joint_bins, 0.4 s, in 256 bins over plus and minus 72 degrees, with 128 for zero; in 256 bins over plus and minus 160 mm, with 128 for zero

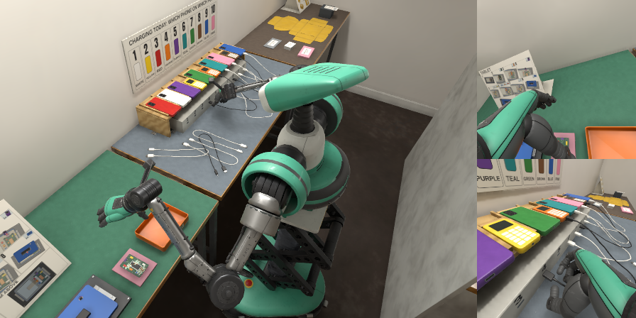R joints 84 66 -94 96 33 -68 136, 608 -411 54, 49 11 -86, 23 -97 0, 11, tips 17 28 107, 17 66 108, 6 43 73, -10 40 64, -21 39 58. L joints 6 54 33 124 53 -96 36, 436 428 203, 7 -16 -98, -91 -42 0, 96, tips 15 12 123, 21 -106 124, 4 -106 125, -13 -107 122, -28 -104 102. Torso joints 228. Base. Camera -66 763 1014, 27 -64 -72, -89 -45 6

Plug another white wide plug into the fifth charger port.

127 146 128 136 137 168 85 30 128 128 128 128 128 128 128 128 128 128 128 129 128 128 129 128 128 128 128 128 128 128 255 128 128 128 128 128 128 128 128 128 128 128 128 128 128 128 128 128 128 128
